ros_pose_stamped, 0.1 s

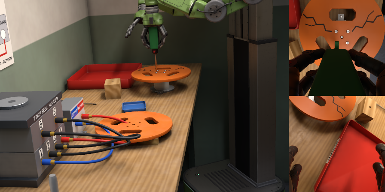R 340 -319 213, 32 47 -82, 94 -3 34, 126, tips 18 -74 147, 18 74 147, -18 74 147, -18 -74 147. L 376 -33 223, -1 -1 -100, -85 52 0, 35, tips 19 25 146, 18 -26 146, -18 -25 146, -18 24 146. Base. Camera 1109 1875 617, -31 -90 -30, -93 35 -7
right_pose: {position: {x: 0.3400, y: -0.3188, z: 0.2127}, orientation: {x: -0.656, y: -0.694, z: -0.292, w: 0.047}}
right_gripper: {position: 0.1261}
right_thumb: {thumb_x: 0.0184, thumb_y: -0.0738, thumb_z: 0.1467}
right_index: {index_x: 0.0184, index_y: 0.0736, index_z: 0.1467}
right_middle: {middle_x: -0.0184, middle_y: 0.0736, middle_z: 0.1467}
right_ring: {ring_x: -0.0184, ring_y: -0.0737, ring_z: 0.1467}
left_pose: {position: {x: 0.3762, y: -0.0331, z: 0.2234}, orientation: {x: 0.488, y: -0.873, z: 0.002, w: 0.008}}
left_gripper: {position: 0.0348}
left_thumb: {thumb_x: 0.0186, thumb_y: 0.0247, thumb_z: 0.1460}
left_index: {index_x: 0.0184, index_y: -0.0262, index_z: 0.1460}
left_middle: {middle_x: -0.0184, middle_y: -0.0254, middle_z: 0.1461}
left_ring: {ring_x: -0.0184, ring_y: 0.0239, ring_z: 0.1459}
base: {forward: 0.0000, left: 0.0000, turn_left: 0.000}

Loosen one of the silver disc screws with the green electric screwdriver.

right_pose: {position: {x: 0.3403, y: -0.3188, z: 0.2126}, orientation: {x: -0.656, y: -0.694, z: -0.293, w: 0.047}}
left_pose: {position: {x: 0.3774, y: -0.0329, z: 0.2139}, orientation: {x: 0.488, y: -0.873, z: 0.002, w: 0.008}}
left_gripper: {position: 0.0201}
left_thumb: {thumb_x: 0.0179, thumb_y: -0.0111, thumb_z: 0.1281}
left_index: {index_x: 0.0184, index_y: 0.0227, index_z: 0.1171}
left_middle: {middle_x: -0.0184, middle_y: 0.0232, middle_z: 0.1172}
left_ring: {ring_x: -0.0184, ring_y: -0.0227, ring_z: 0.1180}
base: {forward: -0.0001, left: 0.0003, turn_left: 0.000}
